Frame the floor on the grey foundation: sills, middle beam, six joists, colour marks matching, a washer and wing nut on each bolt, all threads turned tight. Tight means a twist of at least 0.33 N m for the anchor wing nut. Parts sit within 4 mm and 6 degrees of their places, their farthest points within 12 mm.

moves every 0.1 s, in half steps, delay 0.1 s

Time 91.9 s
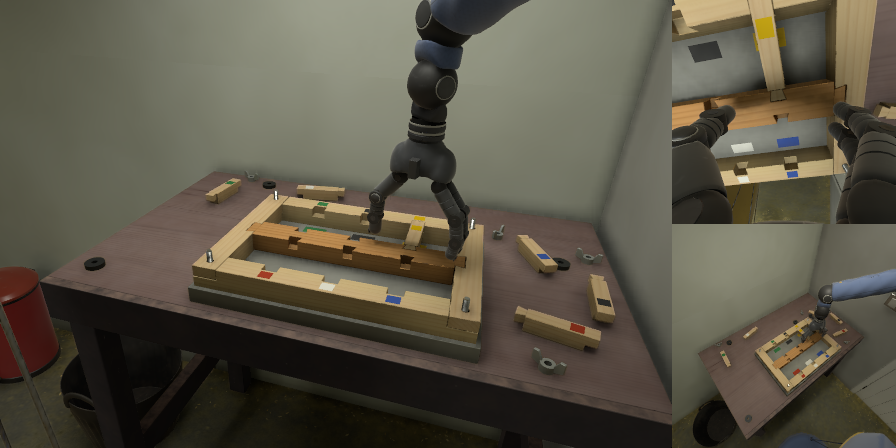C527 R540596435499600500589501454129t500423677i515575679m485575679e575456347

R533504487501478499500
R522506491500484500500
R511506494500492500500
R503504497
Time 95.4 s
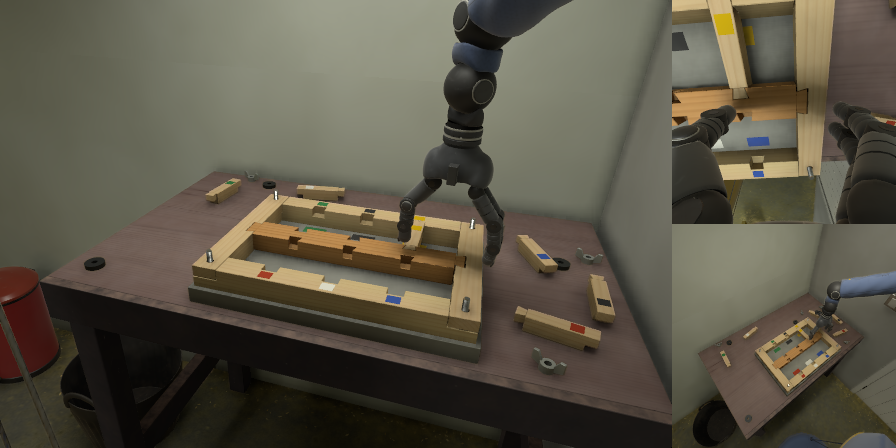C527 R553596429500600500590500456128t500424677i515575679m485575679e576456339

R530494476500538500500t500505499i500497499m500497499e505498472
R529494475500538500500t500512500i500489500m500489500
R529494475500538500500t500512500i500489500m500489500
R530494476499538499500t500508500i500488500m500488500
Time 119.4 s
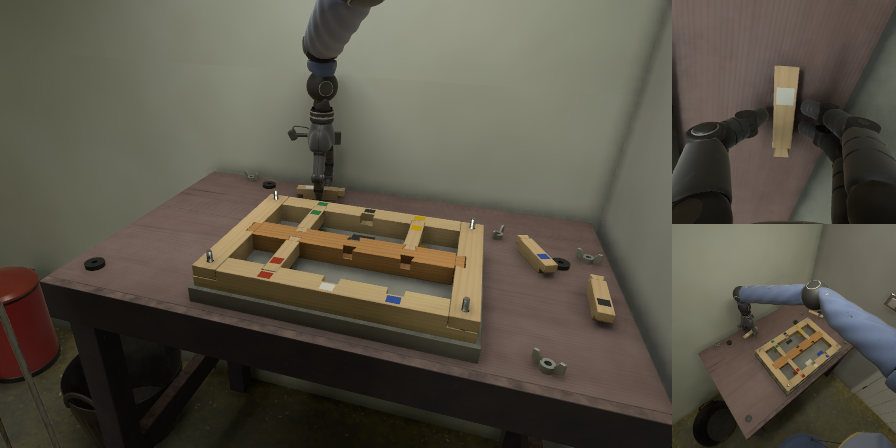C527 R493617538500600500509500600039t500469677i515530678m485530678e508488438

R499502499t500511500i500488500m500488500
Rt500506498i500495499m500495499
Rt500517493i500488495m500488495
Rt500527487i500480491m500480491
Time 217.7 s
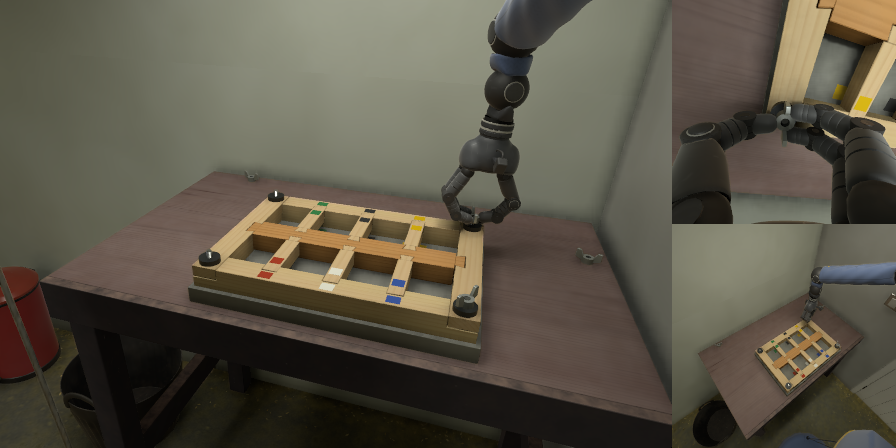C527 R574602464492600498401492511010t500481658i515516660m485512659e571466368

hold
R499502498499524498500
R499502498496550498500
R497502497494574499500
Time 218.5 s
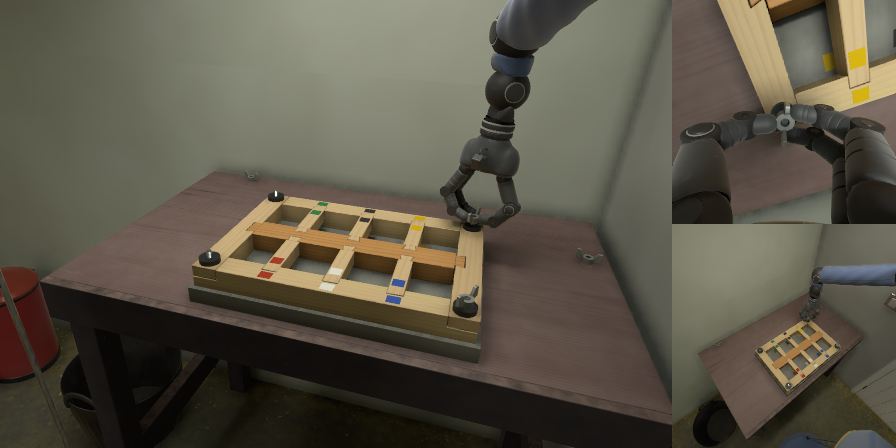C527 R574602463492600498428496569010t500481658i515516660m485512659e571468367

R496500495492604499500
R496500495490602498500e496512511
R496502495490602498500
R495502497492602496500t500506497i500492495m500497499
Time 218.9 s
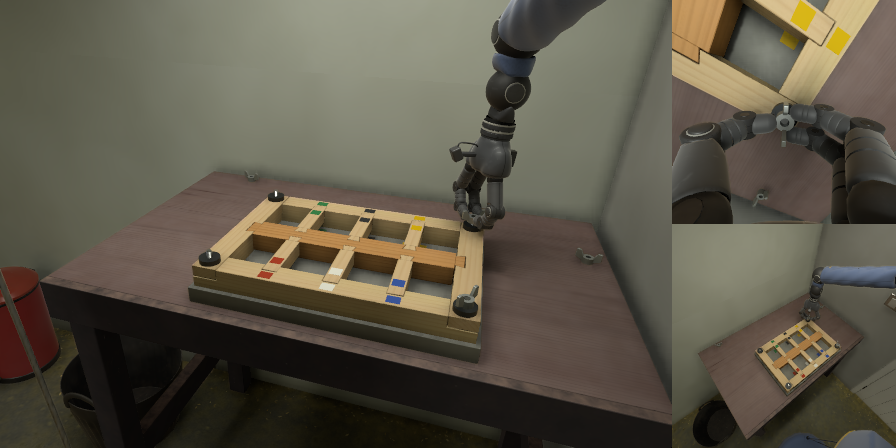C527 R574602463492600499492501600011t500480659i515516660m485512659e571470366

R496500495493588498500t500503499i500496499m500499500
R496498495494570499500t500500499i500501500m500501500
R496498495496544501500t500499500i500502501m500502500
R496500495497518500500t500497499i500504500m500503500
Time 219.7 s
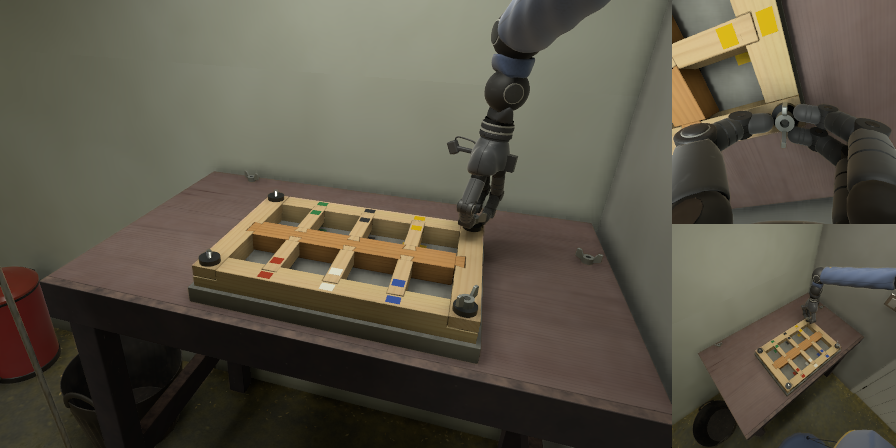C527 R573602463492600498558506581023t500474659i515522660m485518659e571473365

Rt500488509i500512508
R496496495i500508507m500507507
hold
Rt500498502
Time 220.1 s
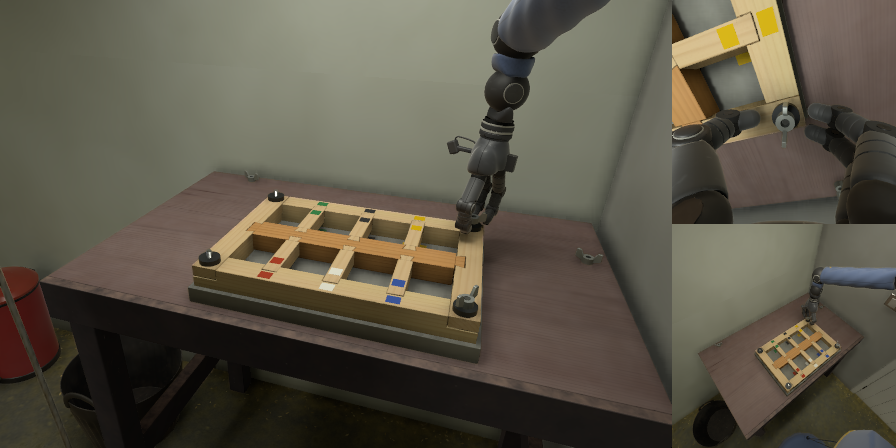C527 R573602463492600498558506581059t500458668i515539668m485539668e571473365

hold
Rt500500499
R496492508502498496500
R497484528504494489500e494496528
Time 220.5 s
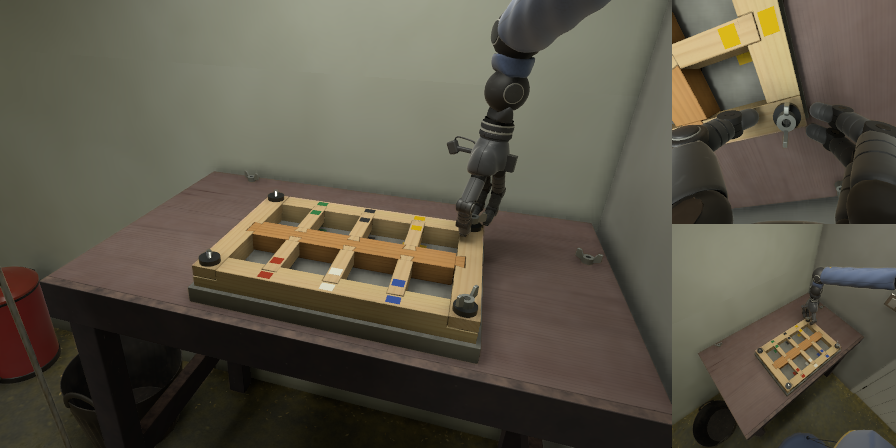C527 R573602462492600498558506581062t500456670i515541670m485541670e571473364

R495478548504486486500t500501500
R489476556502480490500
R492478553501476494500
R507486553502472499500
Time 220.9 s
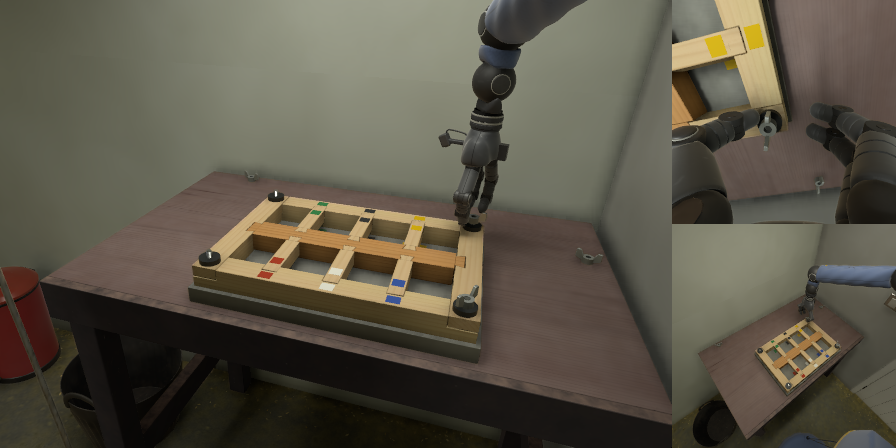C527 R573599471499600500551500586061t500458668i515541670m485541670e570471370

R527492542502470499500
R544496519500468500500
R546496490500468500500t500503499
R534496459502468499500
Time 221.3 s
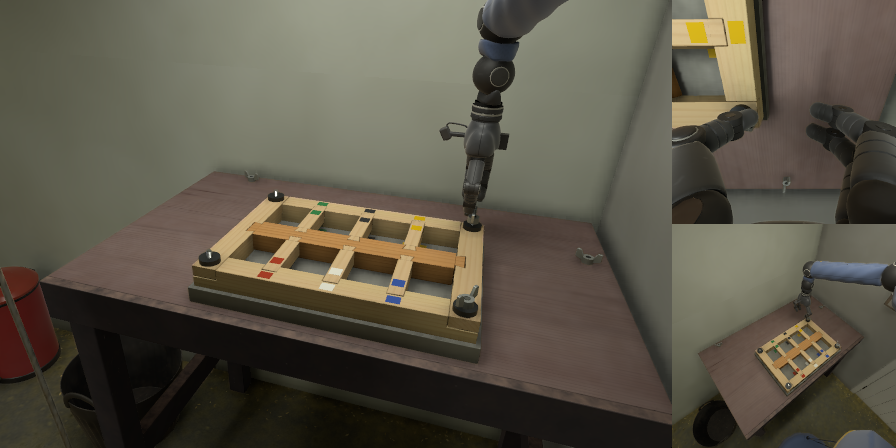C527 R577598479500600500532500595063t500455669i515541670m485541670e567472378

R507498440502468499500t500502499
R477498434502466499500e518488449
R447498451500466500500t500498500e511490466
R427496477500468500500e504496492
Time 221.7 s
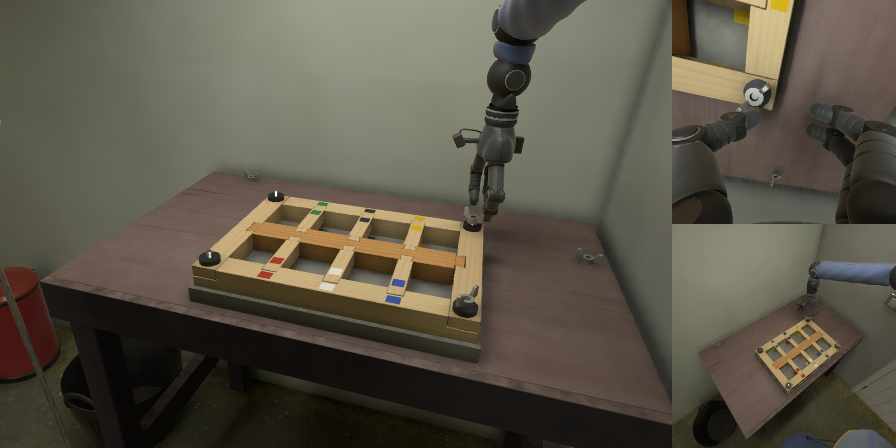C527 R580598470500600501509499600058t500460667i515541670m485541670e570470370

R424498505500468500500t500497501
R435498535500468500500t500497501
R461496553498468501500
R491498559498470501500
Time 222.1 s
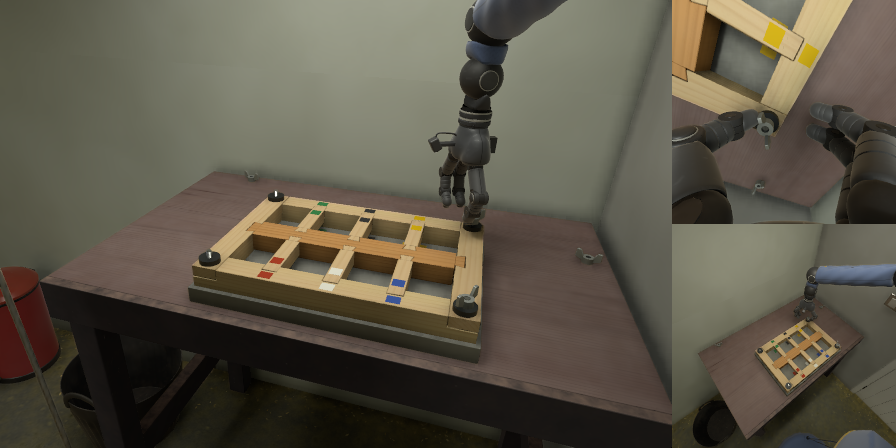C527 R567598470501600501485499599062t500456668i515541670m485541670e570469370

R521498545500470500500
R541496521500468500500t500503500
R549496491502468499500t500504500
R542496460502468499500
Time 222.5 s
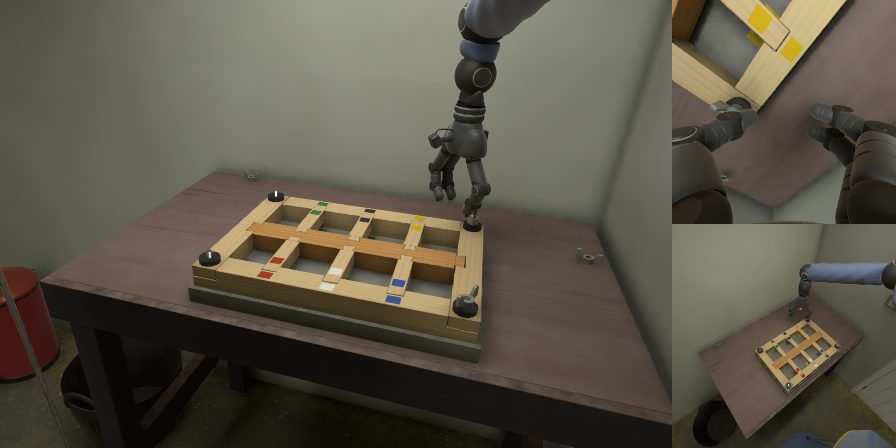C527 R569598479500600500463500593063t500456669i515541670m485541670e567470379

R523498437500468500500
R490498428501468502500e518488446
R459498438501468502500t500498500
R436496459500468500500t500497500
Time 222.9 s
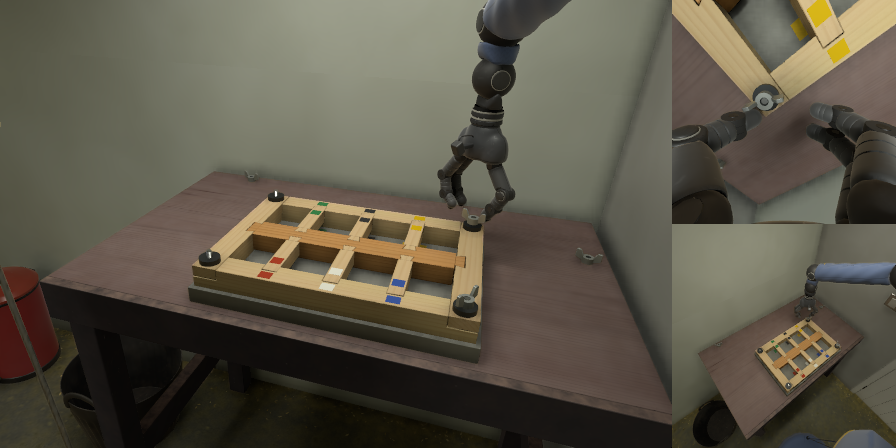C527 R573598470500600500443500582059t500460668i515541670m485541670e570468370

R426498485500468500500
R434498518500468500500
R455498540500468500500
R485496551498468501500
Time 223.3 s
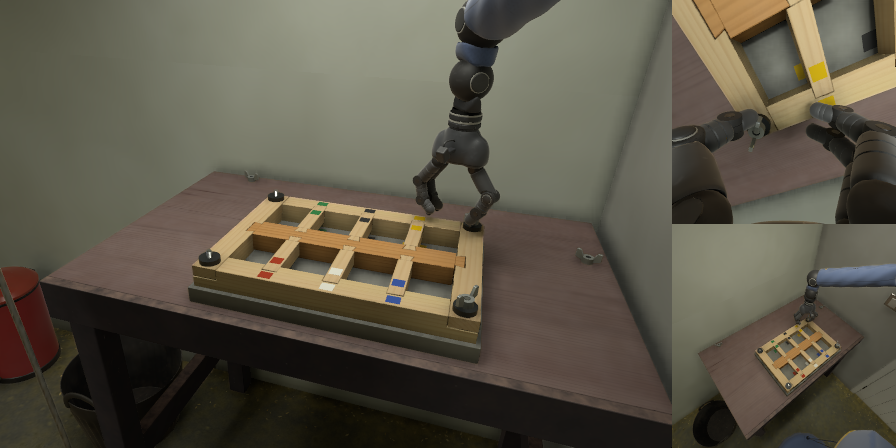C527 R561598466500600501425500566063t500455669i515541670m485541670e571467368

R514496545498468501500t500503500
R540496527500470500500e490496529
R554496500502468499500t500503500
R555496466503468500500
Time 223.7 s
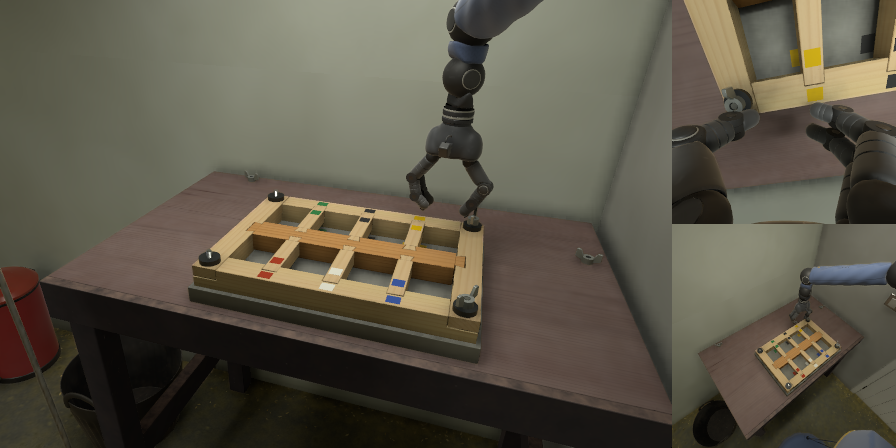C527 R562599474500600500412500548060t500458668i515541670m485541670e569467376

R536498437501468502500t500499500
R508496424500468500500t500498500
R477496428500468500500
R450496445500468500500t500497500
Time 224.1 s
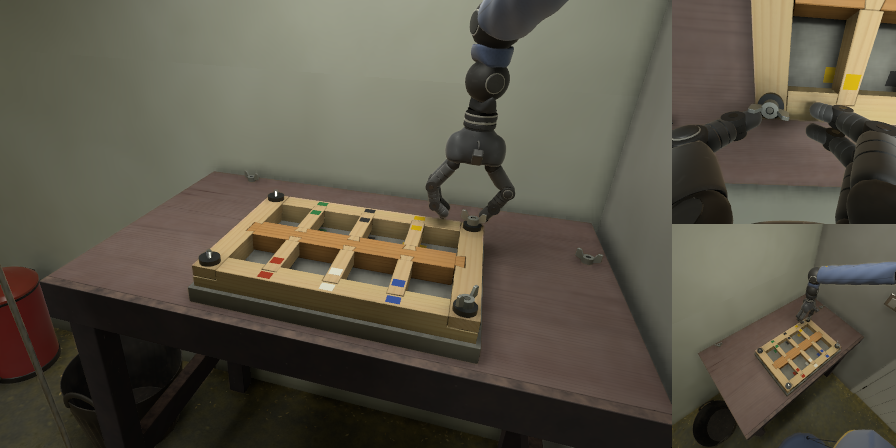C527 R569599465500600500403500526059t500460668i515541670m485541670e572465366

R436498472500468500500
R437498505500468500500
R453498531500470500500e490502542
R482496548500470500500t500503500e486500555
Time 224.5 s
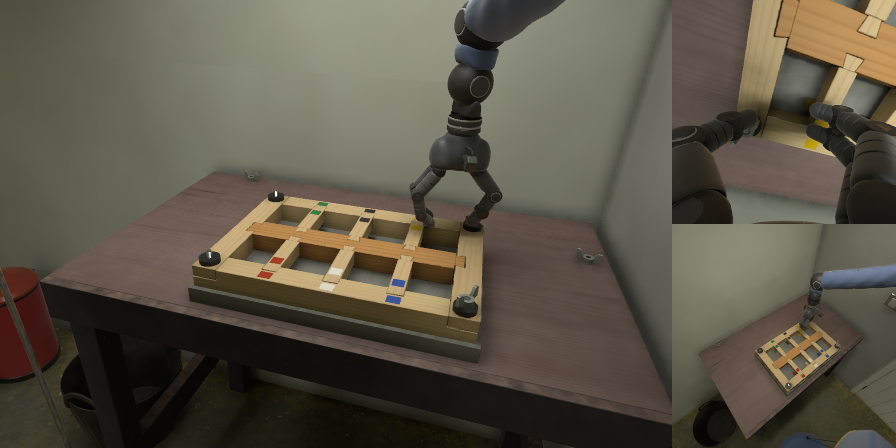C527 R559599459500600501400500502064t500455669i515541670m485541670e573465362

R514496548500468500500
R542496533500468500500t500503500
R557498510500470500500
R553496485500476500500t500499500
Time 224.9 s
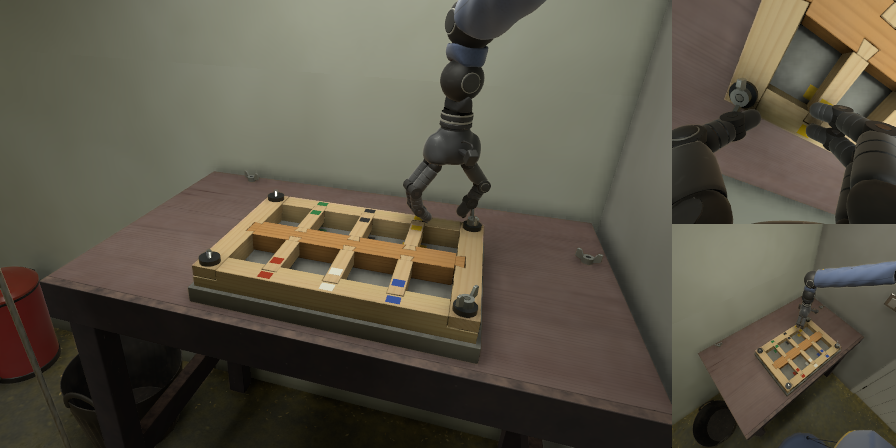C527 R560599467500600500402500480059t500460668i515541670m485541670e571465370

R538496474t500498500
R522496477500512500500t500497501
R511496486500532500500t500496501
R505496491500540500500t500495501
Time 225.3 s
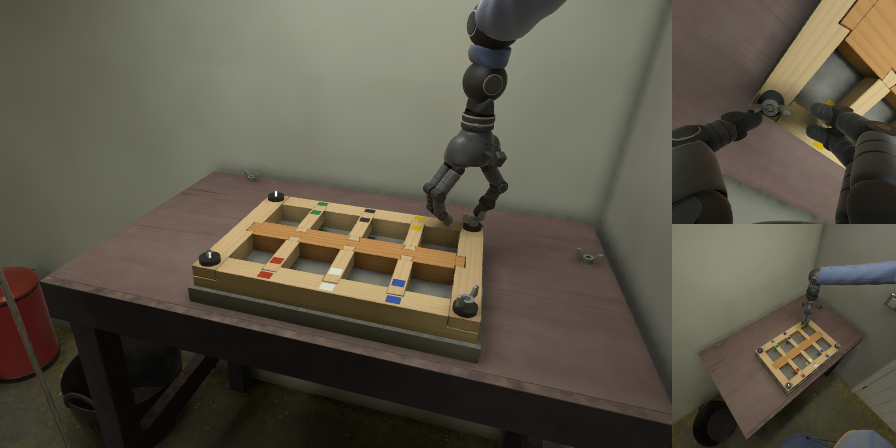C527 R568599465500600500404500472057t500461668i515541670m485541670e572464367

R504498492499542498500t500494501
R504498492499542498500
R504498489499538498500t500494501
Rt500494501
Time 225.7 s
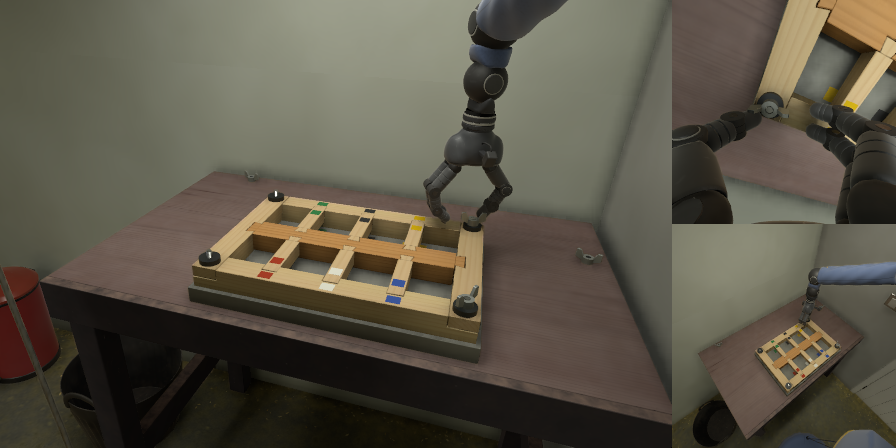C527 R569599466500600500400500498059t500460668i515541670m485541670e571465367

R503498485500512500500t500493501
hold
Rt500492501
R503498485
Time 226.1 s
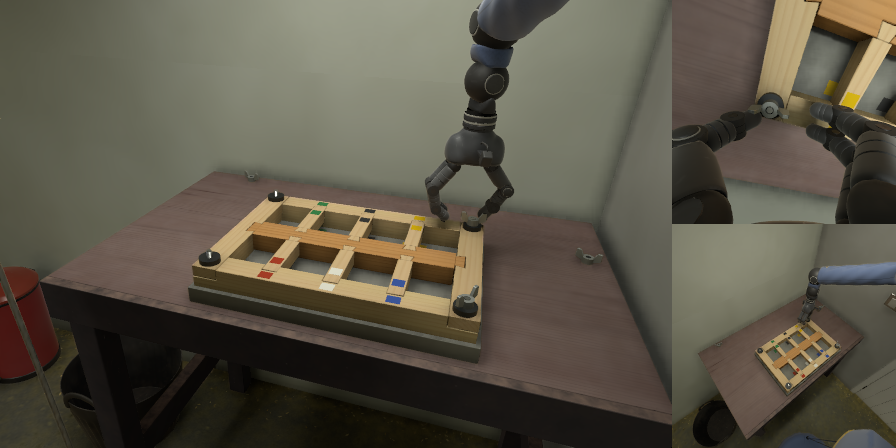C527 R569599466499600501400499506059t500460668i515541670m485541670e572466366

R502498483499512498500t500491501
R502498483499526498500e499496498
R502498480499532498500t500491501
R502498480499524498500t500491501
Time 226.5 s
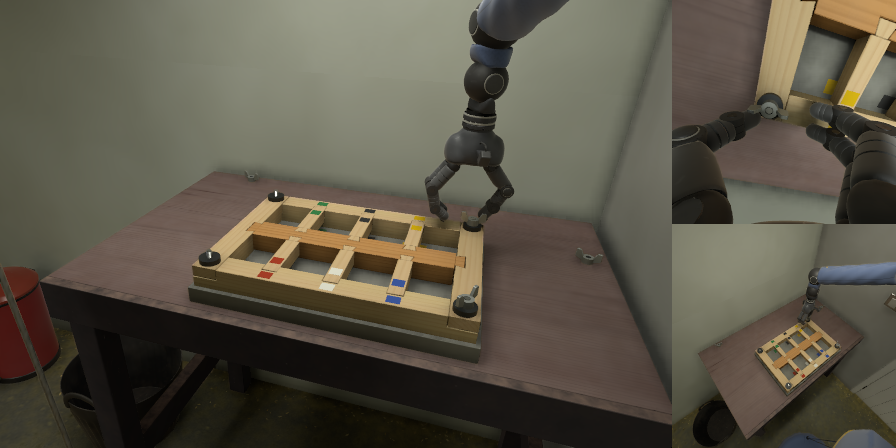C527 R569599466500600501401499512060t500459668i515541670m485541670e572465367

R502498477499514498500
hold
hold
hold
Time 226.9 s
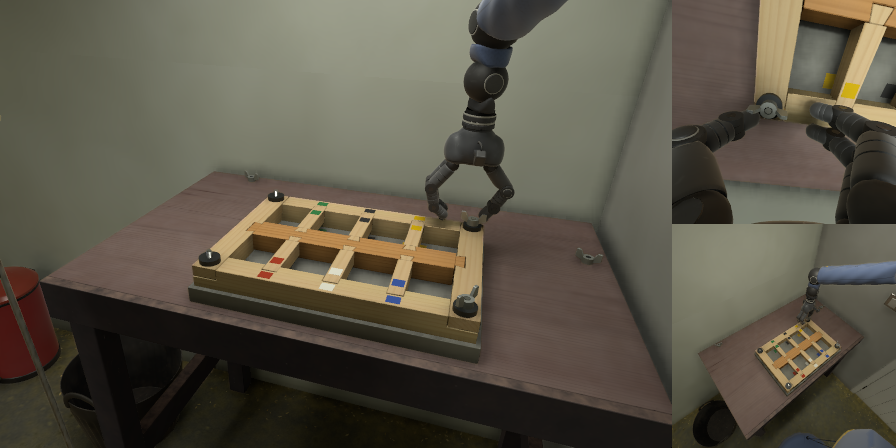C527 R569599466500600501402499519061t500458668i515541670m485541670e572465367

R504498489
R504498499
R503496510
R501492517
R497484515
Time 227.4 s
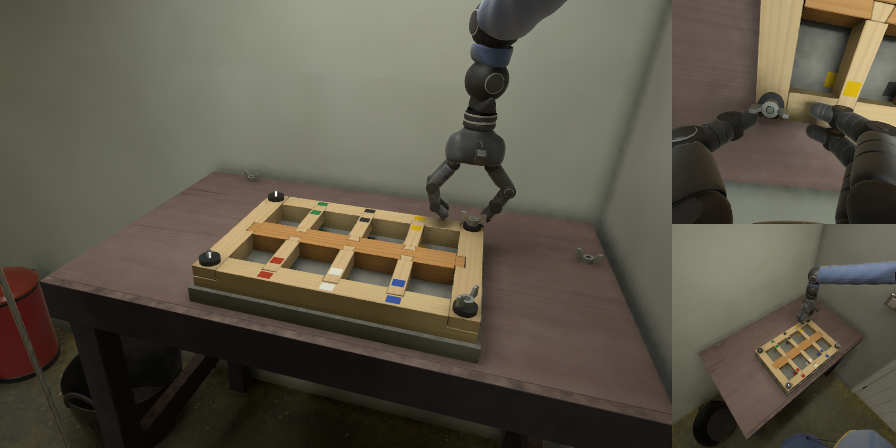C527 R570599467500600500402500521065t500454669i515541670m485541670e571465368

R495470509t500504500
R493446504t500507499
R488428505
R458442524500500500500
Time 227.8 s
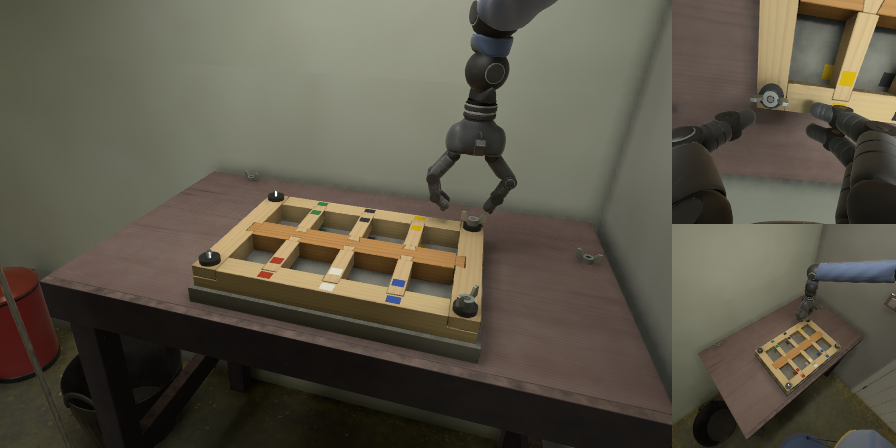C527 R569593469500600500403500522065t500454669i515541670m485541670e571464369

R424468546500498500500e483496552
R404488563e475502577
R401496565500496500500e472506580
R403498564500496500500
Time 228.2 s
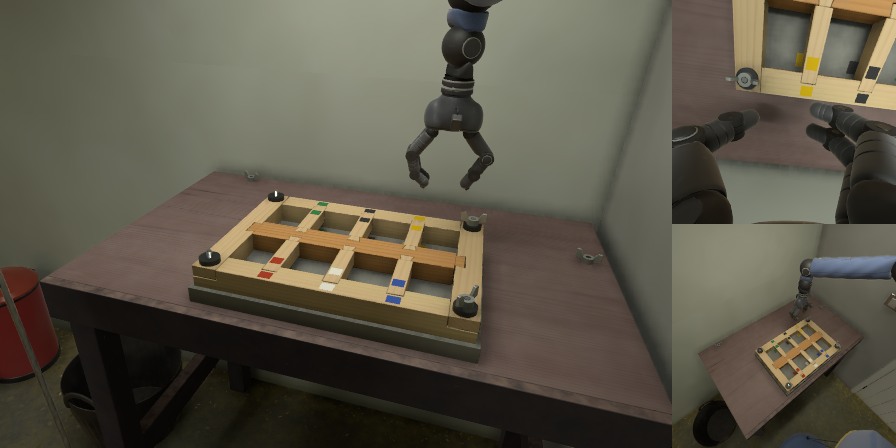C527 R557585478500600501402500521062t500457668i515541670m485541670e569462377

R403494561
R402496560500498500500
R402496560500496500500
R401496563500496500500e453508585
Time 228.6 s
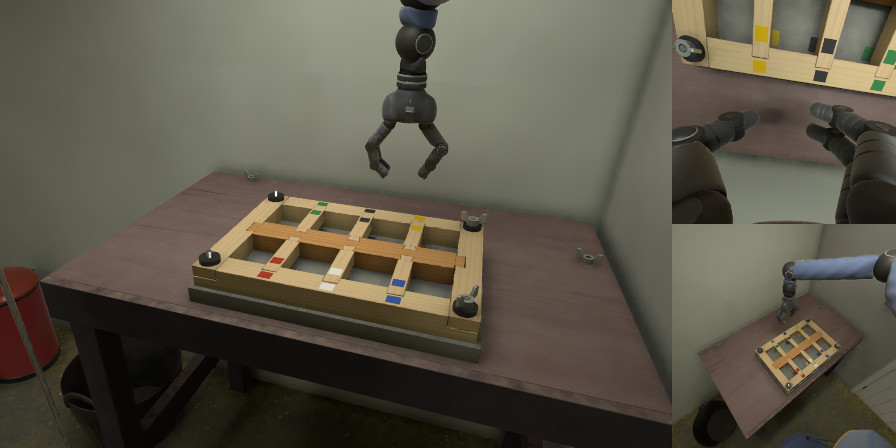C527 R537586491500600500402500520062t500457668i515541670m485541670e562464392

R403496561e450506585
R403496561500496500500e448508579
R403498561e444512580
R401496563501496502500
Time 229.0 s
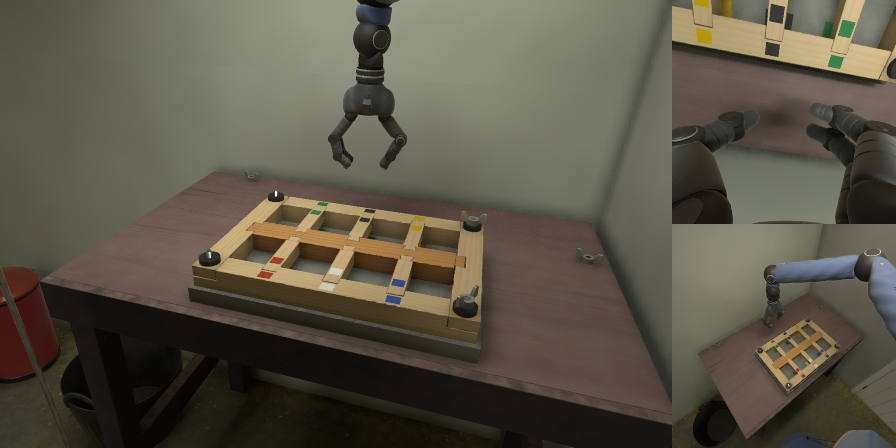C527 R517586505500600500401500517062t500457668i515541670m485541670e552465409

R403496561
R404496560502496499500
R402496560502494499500e428504577
R401496563500494500500e421482577
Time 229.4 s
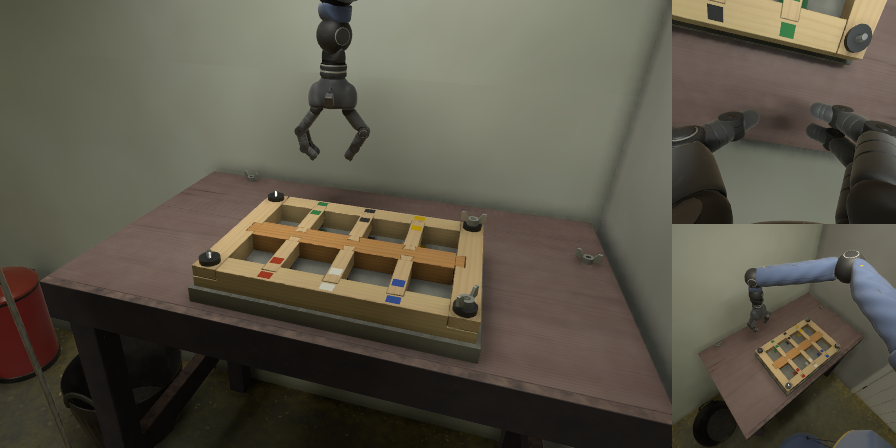C527 R497586518500600500401500515062t500457668i515541670m485541670e540467424

R403496561500494500500e414468581
R403496561502492499500e408472580
R403494561502490499500e408488570
R404494563503488500500e407498566
